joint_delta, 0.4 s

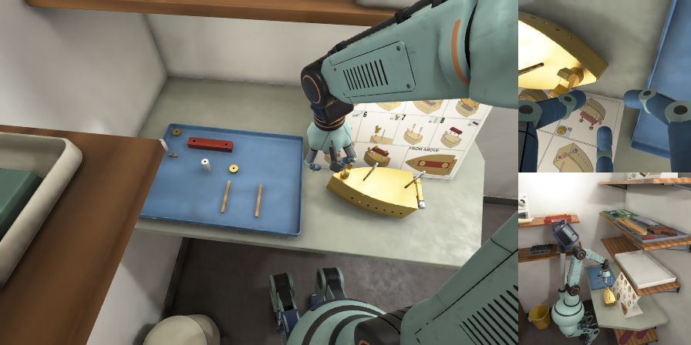R joints -8 1 121 -20 52 -32, 353 -12 118, 0 -25 -97, 60 77 -20, 46, tips 0 -31 147, 27 16 146, -27 15 147. Torso joints 162. Base. Head -7 59. Camera 48 202 597, 51 -6 -86, -11 -99 0

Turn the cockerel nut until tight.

R536503501504484464501t500500500i500500500m500499500
